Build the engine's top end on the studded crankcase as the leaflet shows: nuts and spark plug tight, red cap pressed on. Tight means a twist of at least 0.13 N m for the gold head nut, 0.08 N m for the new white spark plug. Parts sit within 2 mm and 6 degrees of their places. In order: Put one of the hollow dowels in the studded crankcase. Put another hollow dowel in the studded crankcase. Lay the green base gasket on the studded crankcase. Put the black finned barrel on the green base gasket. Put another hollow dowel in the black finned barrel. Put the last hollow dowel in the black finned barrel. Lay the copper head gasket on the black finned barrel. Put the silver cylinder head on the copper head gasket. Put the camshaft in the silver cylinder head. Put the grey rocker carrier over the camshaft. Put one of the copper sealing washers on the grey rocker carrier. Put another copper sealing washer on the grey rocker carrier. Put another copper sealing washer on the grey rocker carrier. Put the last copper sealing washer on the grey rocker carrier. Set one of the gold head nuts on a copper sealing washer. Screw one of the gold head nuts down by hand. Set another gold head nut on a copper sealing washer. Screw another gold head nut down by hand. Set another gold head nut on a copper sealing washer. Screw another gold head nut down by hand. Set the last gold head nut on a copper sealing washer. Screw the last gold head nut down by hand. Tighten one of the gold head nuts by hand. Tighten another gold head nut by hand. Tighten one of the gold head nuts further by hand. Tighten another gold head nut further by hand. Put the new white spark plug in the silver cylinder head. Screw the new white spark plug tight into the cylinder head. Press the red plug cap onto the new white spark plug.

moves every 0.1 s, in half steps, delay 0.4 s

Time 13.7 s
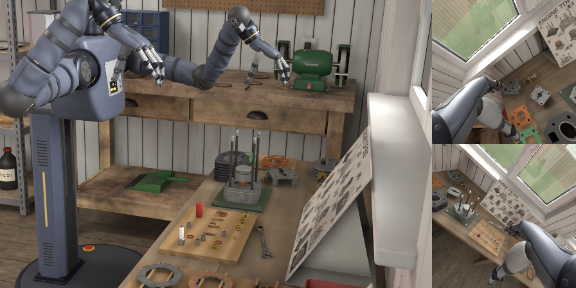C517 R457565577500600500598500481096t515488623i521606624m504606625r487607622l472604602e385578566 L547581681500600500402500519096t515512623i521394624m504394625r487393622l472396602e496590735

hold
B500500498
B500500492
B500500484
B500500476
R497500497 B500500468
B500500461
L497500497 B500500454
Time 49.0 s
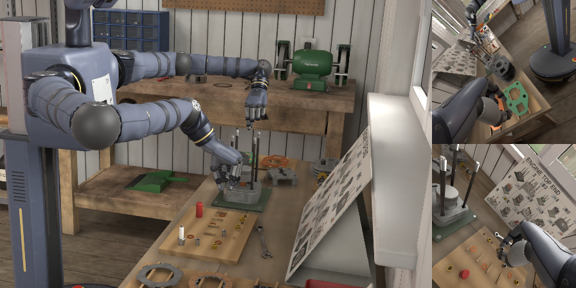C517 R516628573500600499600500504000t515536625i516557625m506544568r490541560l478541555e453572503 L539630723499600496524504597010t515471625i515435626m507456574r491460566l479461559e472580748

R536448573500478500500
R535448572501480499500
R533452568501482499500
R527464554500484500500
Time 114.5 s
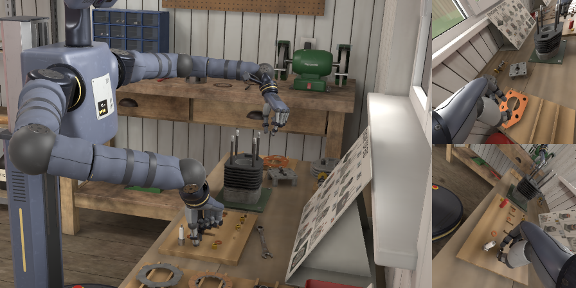C517 R498652538500600500534500594002t515534625i516559626m507543574r490540566l479539559e421584489 L556630707485598486441503581010t515471624i515435626m506457574r490460566l479461560e473582747

Ri501495498m500500497l500500497
Rt501505498i501496498m500500497r500500497
Rm500500497l500501498
hold
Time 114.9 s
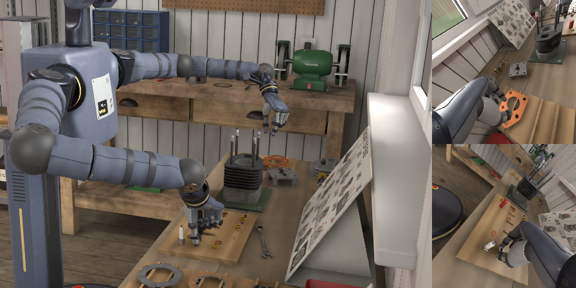C517 R498652538500600500534500594000t515535625i516557626m507543572r490540564l479540558e421584489 L556630707485598486441503581010t515471624i515435626m506457574r490460566l479461560e473582747

Rr499501499
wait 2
R501486501
R503474508500502500500
R513466528500510500500
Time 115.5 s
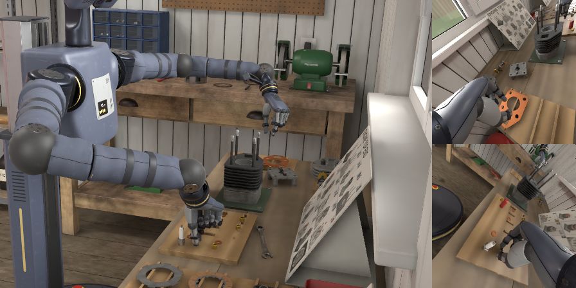C517 R498652538500600500534500594000t515535624i516557625m507544568r490541561l478541555e421584489 L556630707485598486441503581010t515471624i515435626m506457574r490460566l479461560e473582747

R525460550500518500500e521484503
R535454566500522500500e540482509
R539450576500524500500e546484512
R541448580501526499500e555480517
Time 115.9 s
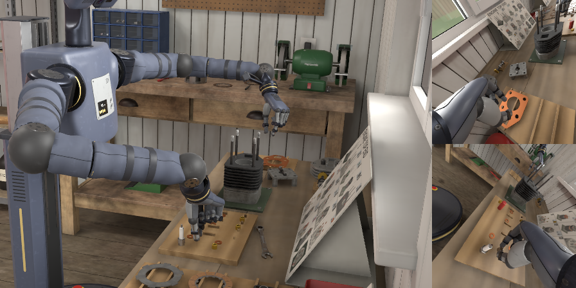C517 R499647541500600500537500593000t515535624i516557625m507543568r490541561l478541555e422583489 L555630706485598486441503581010t515471624i515435626m506457574r490460566l479461560e473582747

R541446580501528499500e558478520 Le500496500
R541446580500528500500e561480525
R541448580500526500500e567476530
R541448580500526500500e569468537
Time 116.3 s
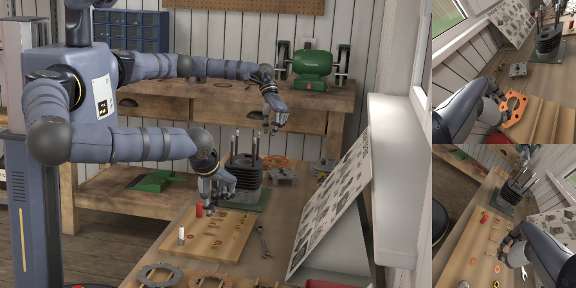C517 R508637557500600500553500585000t515535624i516557625m507543568r490541561l478541555e432579492 L556631707485598486441503581010t515471624i515435626m506457574r490460566l479461560e473582747

R541446580500528500500e567468542
R541446580501528499500e568464550
R540446581501526499500
R540446579500526500500
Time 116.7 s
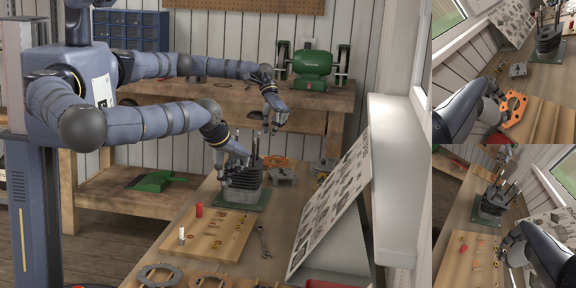C517 R517625575500600499569501572000t515535624i516557625m507543568r490541561l478541555e447573499 L556631706485598486441503581010t515471624i515435626m506457574r490460566l479461560e473581747

R540448579500526500500
R539450576500526500500
R535456569501524499500
R525470550501518499500e531472555
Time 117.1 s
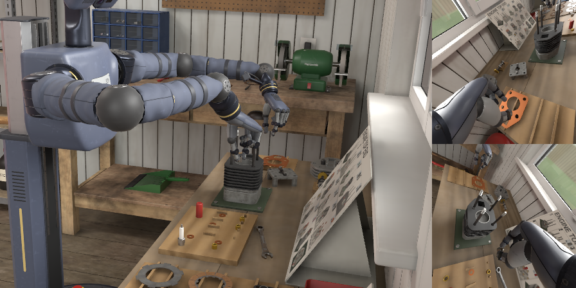C517 R526613593500600500582500557000t515535624i516557625m507543568r490541561l478541555e462565512 L556630707485598486441503581010t515471624i515435626m506457574r490460566l479461560e473581747

R514486529500510500500
R506494514
hold
R500500497500500497500
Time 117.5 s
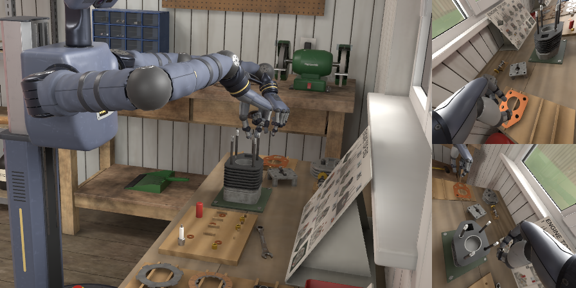C517 R534604607500600500591500541000t515535624i516557625m507544568r490541561l478541555e472558526 L556631707485598486441503581010t515471624i515435626m506457574r490460566l479461560e473581747

R499500499
R500500500500500500500
hold
hold
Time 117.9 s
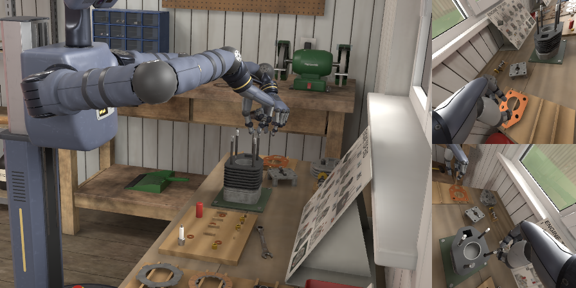C517 R535603609500600500592500540000t515535624i516557625m507544568r490541561l478541555e473558528 L556630707485598486441503581010t515471624i515435626m506457574r490460566l479461560e473581747

R499502499500500494500
R496506499502500489500
R496510499502500489500
R499514499501500493500
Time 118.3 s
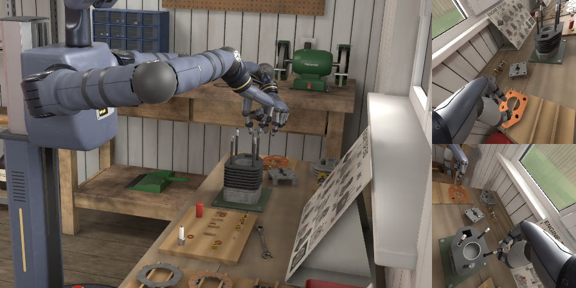C517 R535603609500600500592500540000t515535624i516557625m507544568r490541561l478541555e473558528 L556631707485598486441503581010t515471624i515435626m506457574r490460566l479461560e473581747

R500518500
R499520501
R500520500506500503500
R501522496513500506500
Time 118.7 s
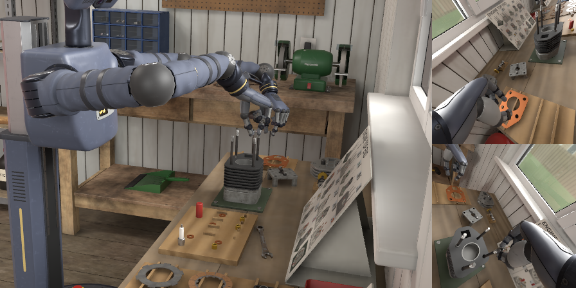C517 R534605609508600501591493540000t515535624i516557625m507543568r490541561l478541555e472559526 L555630706485598486441503581010t515471624i515435626m506457574r490460566l479461560e473581747

R503524494521500513500
R503526494526498516500
R503528494529498518500
R503528494531500520500e488542478
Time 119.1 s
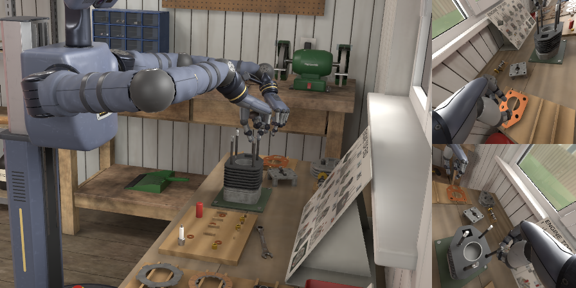C517 R534610609505600506592493539000t515535624i516557625m507544568r490541561l478541555e472563525 L556631707485598486441503581010t515471624i515435626m506457574r490460566l479461560e473581747

R503530494532500518500e489542482
R503530494531498517500
R501532496519498512500
R500530500507500507500
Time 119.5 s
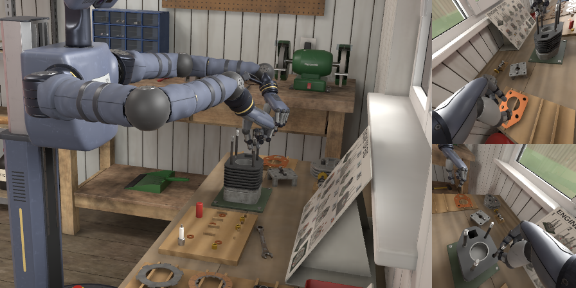C517 R535616609492596527592497539000t515535624i516558625m507544568r490541561l478541555e470572520 L556630707485598486441503581010t515471624i515435626m506457574r490460566l479461560e473581747

R499528501499500501500
R499524501493500496500
R499514501490500496500
R501506501490500496500
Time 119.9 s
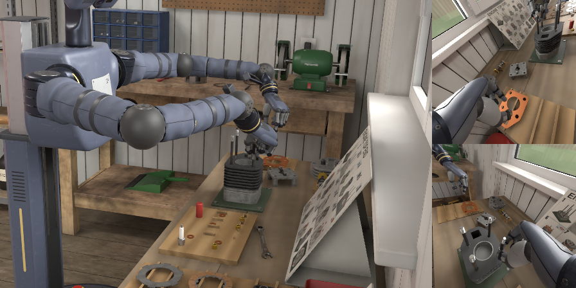C517 R535622608482590541592500540000t515535624i516558625m507543568r490541561l478541555e468580518 L556630706485598486441503581010t515471624i515435626m506457574r490460566l479461560e473581747

R500502503488504495500
R496502504488508495500
R496500502497510497500
R497500497506508503500
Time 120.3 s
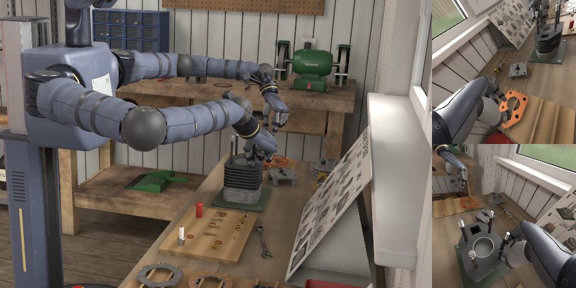C517 R535626608485592535592500540000t516535624i516557625m507543568r490541561l478541555e469580519 L556630707485598486441503581010t515471624i515435626m506457574r490460566l479461560e473581747

R498502496510508504500
R498502496510510504500
R500502497504510501500e499496499
R501500501496508499500
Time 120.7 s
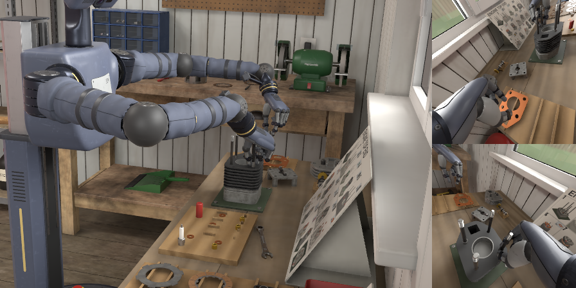C517 R534627609488594533594500534000t515536624i516558625m507543568r490541561l478541555e469579519 L556631707485598486441503581010t515471624i515435626m506457574r490460566l479461560e473581747

R499500504491508498500
R497502503491510498500
R499500501499510499500
R499502499504508501500
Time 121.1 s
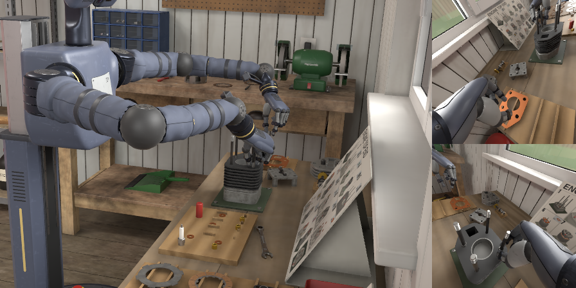C517 R535627608490592537596500527000t516536624i516558625m507543568r490541561l478541555e468578519 L556630707485598486441503581010t515471624i515435626m506457574r490460566l479461560e473580747

R499502499504504501500
hold
hold
Rt500502500i500498500
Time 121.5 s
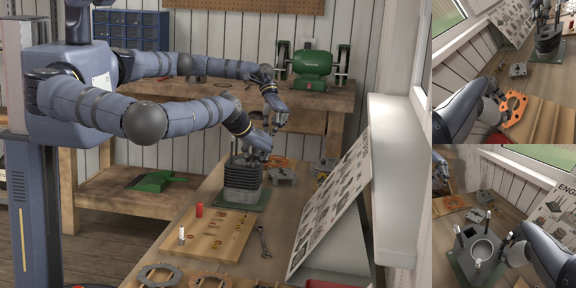C517 R535627609493593536598500520000t515536624i516557625m507543568r490541561l478541555e469578519 L556631707485598486441503581010t515471624i515435626m506457574r490460566l479461560e473580747

Rt501500500i500500501
Rt500498500i500501500
Rt500497500i500502499
Rt500496500i500504499
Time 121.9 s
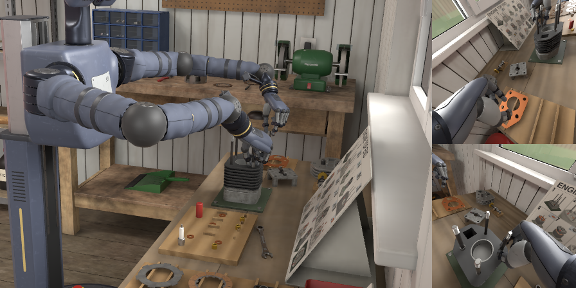C517 R535627609493593536598500520000t515536624i516558625m507543568r490541561l478541555e469578519 L556630707485598486441503581010t515471624i515435626m506457574r490460566l479461560e473580747

hold
hold
hold
Rt500499500i499501500m500500502r500500502l500500501
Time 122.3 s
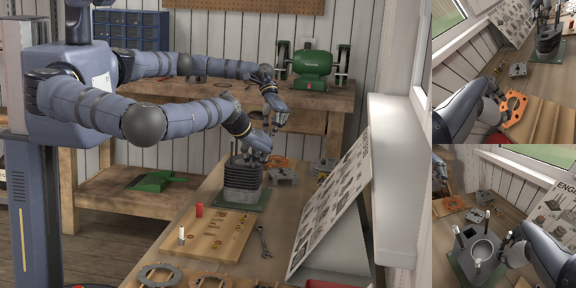C517 R534627609493593536598500520004t515533624i516560625m507543568r490541561l478541555e469578519 L556631707485598486441503581010t515471624i515435626m506457574r490460566l479461560e473580747

Ri499502500l500500502
Rm500499503r500499503
Rt500499500m500500502r500500502l500500502
Rm500500502r500500502
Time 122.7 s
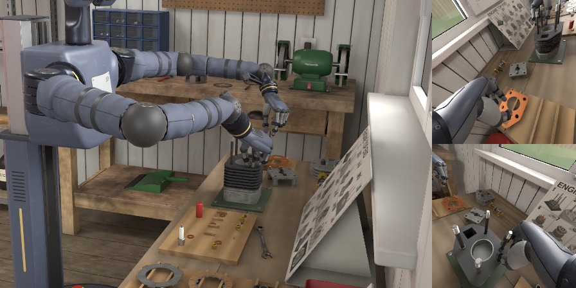C517 R534627609493593536598500520008t515531624i515564625m507543570r490541563l478541556e469578519 L556630707485598486441503581010t515471624i515435626m506457574r490460566l479461560e473580747

R499500499501498501500m500500502r500500502
R501498499501492501500m499500502l501499501
R501498499503484500500
R501498501504476501500m500501501
R501498499504476501500l500499501
R503496500503482500500
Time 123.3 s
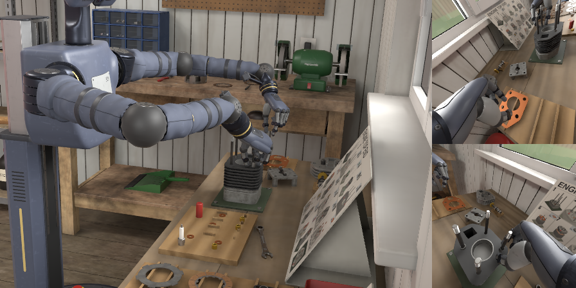C517 R534627608491593537597500522009t515530624i515565625m507543573r490540565l478540558e468578519 L556630707485598486441503581010t515471624i515435626m506457574r490460566l479461560e473580747

R501498499503490500500
hold
R500500500
hold
